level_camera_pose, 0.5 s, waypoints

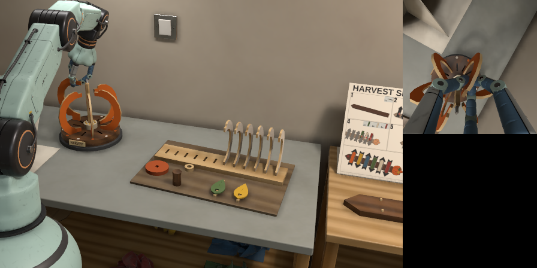R -419 625 1594, -35 94 8, 23 0 97, 0, tips 0 -9 145, 5 6 144, -4 6 144. Base. Camera 831, 1 45 89, 100 -3 0
R395656648465594508523500597000t500500500i500500500m500500500 B500500500

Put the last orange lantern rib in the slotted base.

R395660647465594507524501597036t500529479i469479468m529479471
